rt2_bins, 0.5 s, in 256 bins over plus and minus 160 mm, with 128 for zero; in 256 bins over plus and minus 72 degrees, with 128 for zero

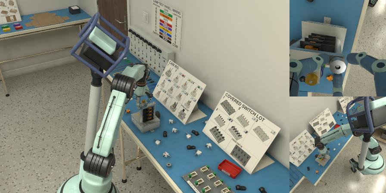R 201 510 189, -1 0 -100, -100 -7 1, 34, tips 0 -25 147, 22 13 147, -22 12 146. Base. Camera 88 -1042 1284, 7 83 -55, 100 -9 -1

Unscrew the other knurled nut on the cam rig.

0 128 128 128 127 128 22 194 128 128 128 128 128 128 128 128 128 128 128 128
